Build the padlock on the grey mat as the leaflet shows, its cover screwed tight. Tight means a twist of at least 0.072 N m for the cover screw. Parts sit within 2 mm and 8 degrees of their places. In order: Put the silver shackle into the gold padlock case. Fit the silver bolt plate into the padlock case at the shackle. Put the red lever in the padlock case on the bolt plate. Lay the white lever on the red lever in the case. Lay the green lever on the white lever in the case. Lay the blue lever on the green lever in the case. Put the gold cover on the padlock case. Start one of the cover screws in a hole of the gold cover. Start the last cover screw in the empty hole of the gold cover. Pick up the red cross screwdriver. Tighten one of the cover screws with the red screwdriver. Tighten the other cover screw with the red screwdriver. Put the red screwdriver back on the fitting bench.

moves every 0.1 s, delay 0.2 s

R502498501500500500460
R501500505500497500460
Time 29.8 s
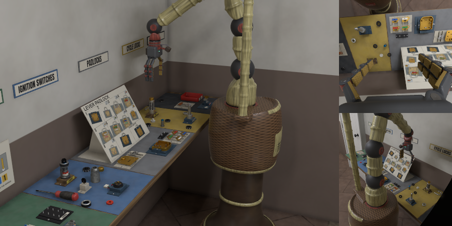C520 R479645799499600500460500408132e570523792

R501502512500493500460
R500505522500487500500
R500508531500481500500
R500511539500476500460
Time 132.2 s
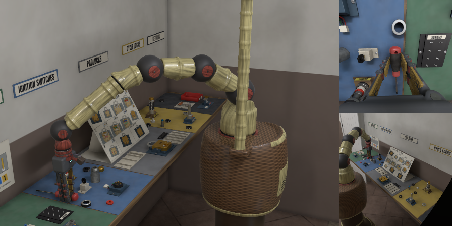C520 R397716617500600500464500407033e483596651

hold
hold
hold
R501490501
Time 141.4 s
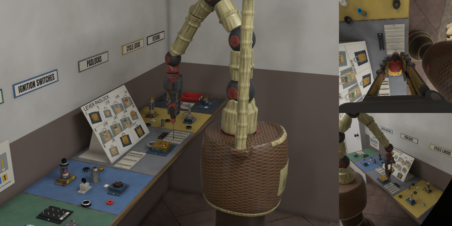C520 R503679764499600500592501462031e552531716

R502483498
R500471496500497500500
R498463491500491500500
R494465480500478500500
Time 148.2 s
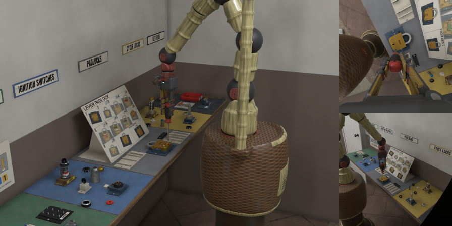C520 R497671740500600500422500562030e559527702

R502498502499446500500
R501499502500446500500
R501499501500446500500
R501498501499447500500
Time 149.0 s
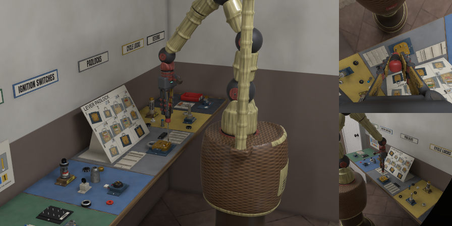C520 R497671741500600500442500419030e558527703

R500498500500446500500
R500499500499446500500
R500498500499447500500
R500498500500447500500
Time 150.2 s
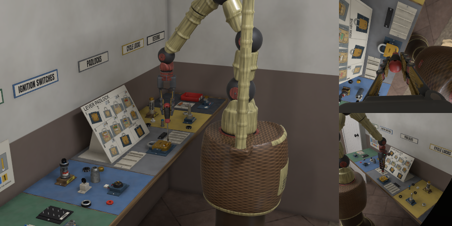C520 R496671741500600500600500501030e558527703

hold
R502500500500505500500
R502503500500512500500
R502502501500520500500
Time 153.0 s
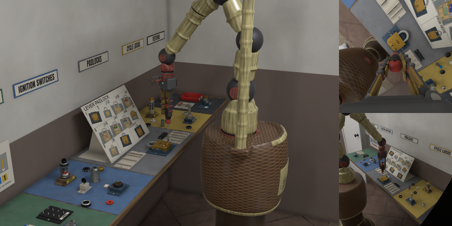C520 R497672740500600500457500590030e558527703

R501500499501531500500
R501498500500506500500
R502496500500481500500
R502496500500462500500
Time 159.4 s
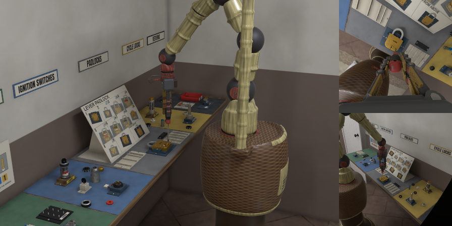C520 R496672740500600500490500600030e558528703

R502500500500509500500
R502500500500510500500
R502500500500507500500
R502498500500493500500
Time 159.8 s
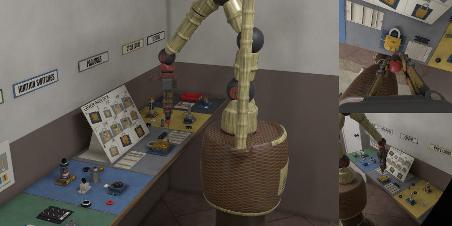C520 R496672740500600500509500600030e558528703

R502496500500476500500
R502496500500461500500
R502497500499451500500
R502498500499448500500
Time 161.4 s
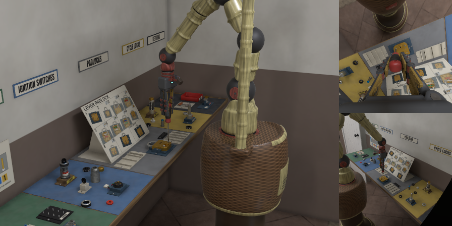C520 R497671741500600500442500418030e559528703

R500498500500446501500
R501498500500446501500
R501499500500446500500
R500498500500447500500
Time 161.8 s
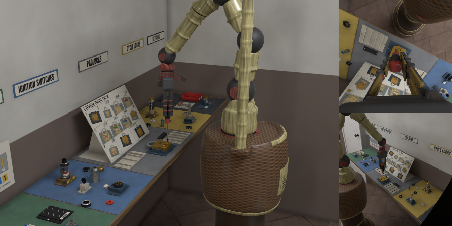C520 R496671741500600500519500402030e559528703

R500498499499447500500
R501498499499446500500
R501499499500448500500
R501499500500457501500
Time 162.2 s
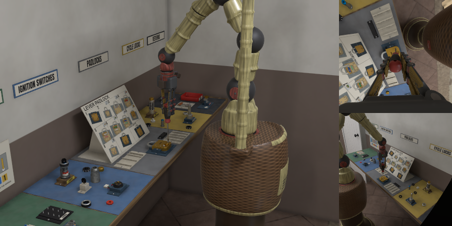C520 R496671741500600500584500446030e558528703

R501498500500467501500
R501498500500482500500
R501498500500494500500
hold
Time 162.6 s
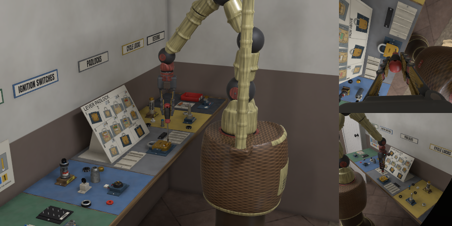C520 R496671741500600500600500502030e559528703

hold
R502501500500506500500
R502503500500513500500
R502502500500520500500
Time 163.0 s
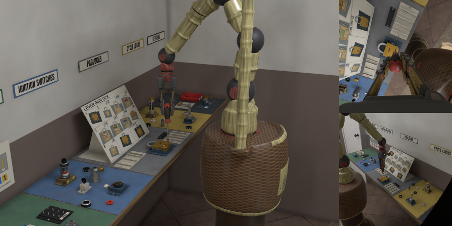C520 R496671741500600500600500503030e559528703

R502500500500527500500
R502500500500538500500
R502500501500548500500
R502500501500552500500
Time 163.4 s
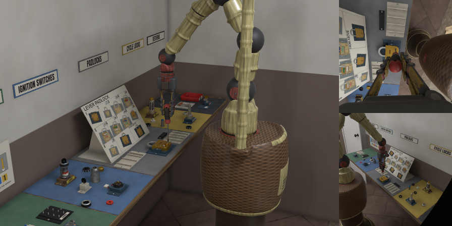C520 R496672741500600500595500468030e558528703

R502500501500553500500
R502500500500553500500
R502500500500553500500
R502500500500553500500
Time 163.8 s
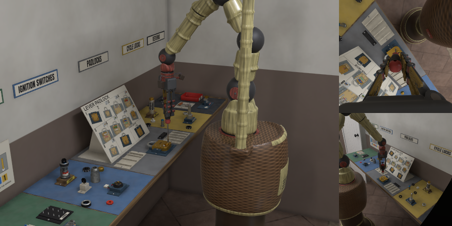C520 R496672741500600500546500411030e558528703

R503500500500553500500
R503500500500553500500
R502500499500553500500
R502500499500553499500
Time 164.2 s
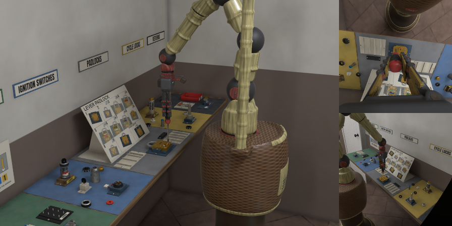C520 R497672741500600500469500405030e558528703

R502500499500553500500
R502500499500553500500
R502500499500553500500
R502500499500553500500
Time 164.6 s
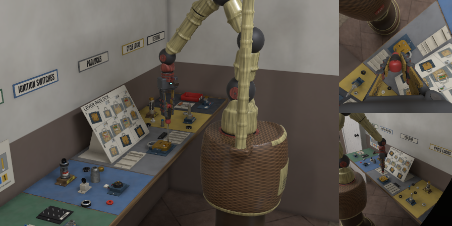C520 R497672741500600500410500456030e559528703

R502500499500553500500
R502500499500553500500
R501500499500553500500
R501500499500553499500
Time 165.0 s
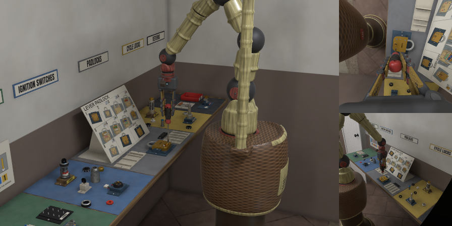C520 R497672741500600500406500533030e559528703

R501500499500553499500
R501500499500553500500
R502500499500551500500
R501500499500543500500
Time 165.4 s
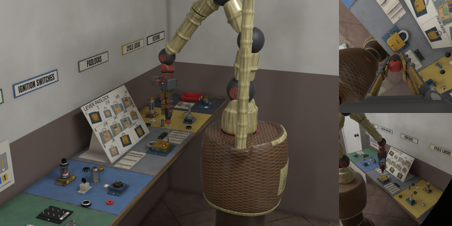C520 R497672740500600500457500590030e558528703

R501500500500531500500
R501498500500506500500
R502496500500481500500
R502495500499462500500
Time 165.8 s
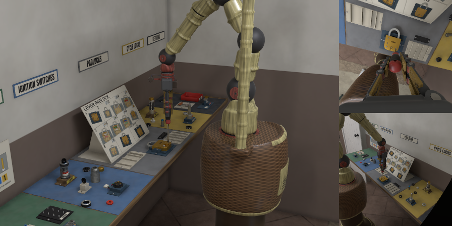C520 R496672740500600500510500600030e558528703

R502496500499452500500
R502498501500448500500
R502499501500446500500
R502499500499446500500
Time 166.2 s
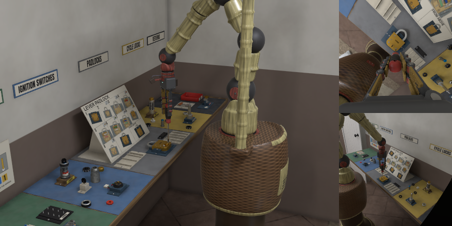C520 R497671740500600500452500588030e559528702

R502498501499447500500
R501498501499447500500
R501498501499446500500
R501499501500446500500
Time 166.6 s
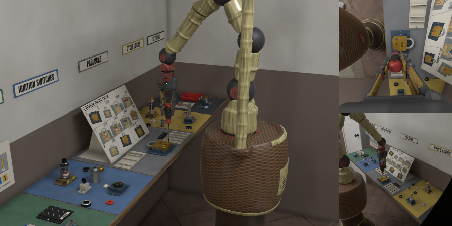C520 R497671740500600500404500526030e559528702

R501499501500446501500
R501498500499446501500
R501498501499447500500
R501498501500447500500
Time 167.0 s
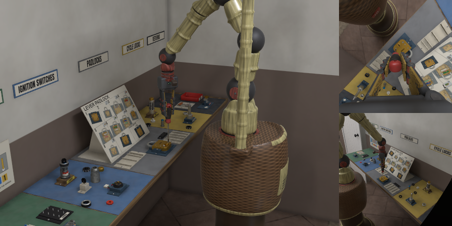C520 R497672741500600500415500448030e559528702

R500499501500446500500
R500498500500446500500
R500498500500446500500
R501498500499446501500
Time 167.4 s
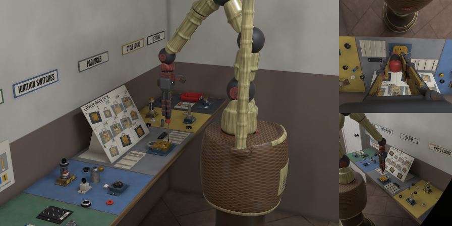C520 R497672741500600500479500402030e559528703

R501499500499446501500
R501499500500447500500
R500498500500447500500
R500498500500446500500
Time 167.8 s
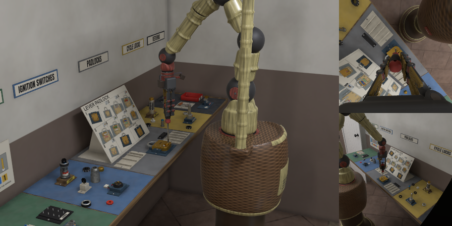C520 R496672741500600500556500417030e559528703

R501498500499448500500
R502499499499457500500
R501499500500468501500
R501498500500482501500
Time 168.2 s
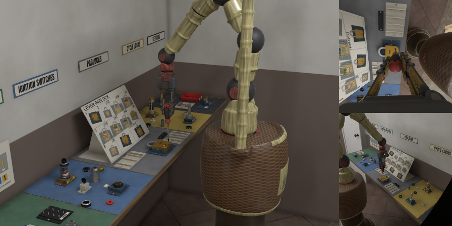C520 R496671741500600500598500481030e558528703

R501498500500493500500
hold
hold
R501501500500506500500
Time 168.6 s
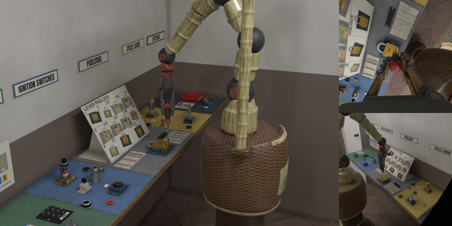C520 R496672741500600500600500504030e559528703

R501502500500513500500
R501502500500521500500
R502500500500529500500
R502500501500541500500
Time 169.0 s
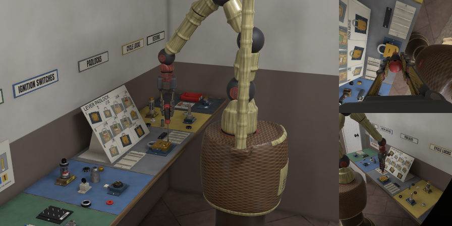C520 R496672741500600500600500491030e558528703

R502500501500551500500
R502500501500556500500
R502500500500557500500
R502500500500557500500
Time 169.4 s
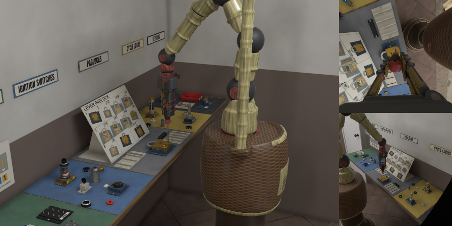C520 R496672741500600500574500432030e558528703

R502500500500556500500
R503500500500556500500
R503500500500554500500
R502500499500541500500
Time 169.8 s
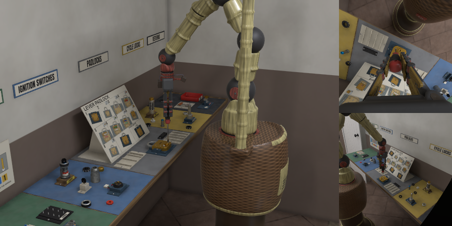C520 R496672741500600500498500400030e558528703

R502500499500527500500
R502500499500521500500
R502500500500519500500
R502500500500519500500
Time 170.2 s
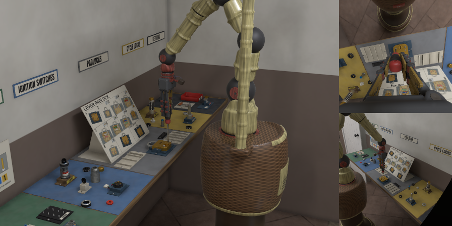C520 R497672741500600500446500416030e558528703

R502500500500521500500
R502500499500534500500
R502500499500549500500
R502500499500555500500
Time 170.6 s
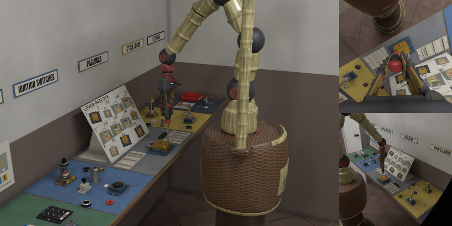C520 R497672741500600500422500438030e559528703

R502500499500556500500
R502500499500557500500
R501500499500554500500
R501500499500541500500
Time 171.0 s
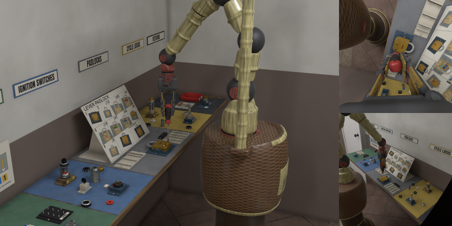C520 R497672741500600500401500514030e559528703

R501500499500527500500
R502500499500520500500
R502500500500519500500
R502500500499519500500
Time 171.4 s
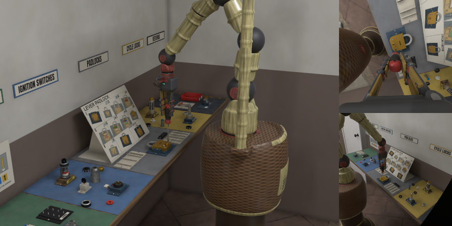C520 R497672740500600501423500564030e558528703

R502500500499520500500
R501500499500524500500
R501500499500524500500
R502498499500507500500
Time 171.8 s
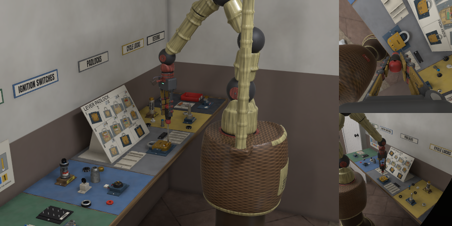C520 R497672740500600500446500584030e558528703

R502496500499485500500
R502495500499468500500
R502497500499459500500
R501498501500455500500
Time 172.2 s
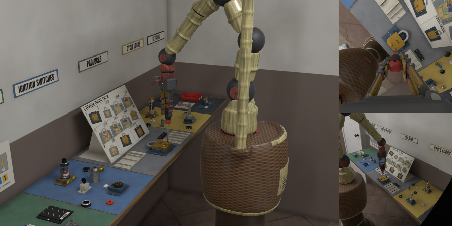C520 R497672740500600500444500583030e559528702

R501498501500455500500
R501498501499455500500
R502499501499454500500
R502499501500454501500
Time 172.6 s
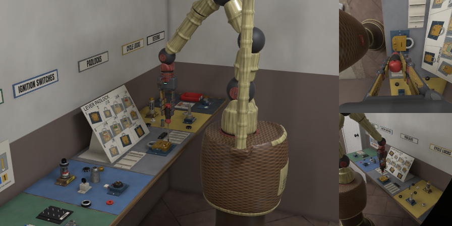C520 R497672740500600500405500530030e559528702

R501498501500456501500
R501498500500463500500
R501498500500472500500
R501499500500485500500
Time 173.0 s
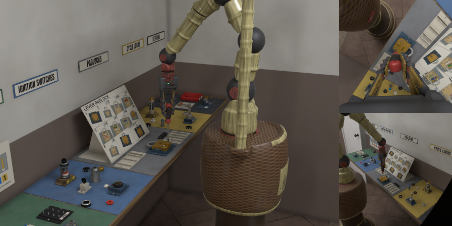C520 R497672741500600500406500465030e559528702

R501498501500495500500
hold
hold
R501501500500506500500
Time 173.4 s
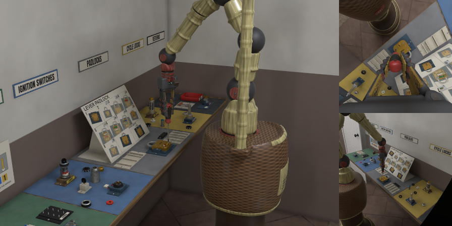C520 R497672741500600500415500447030e559528702

R501503500500513500500
R501503500500521500500
R502501499500527500500
R502501499500529500500
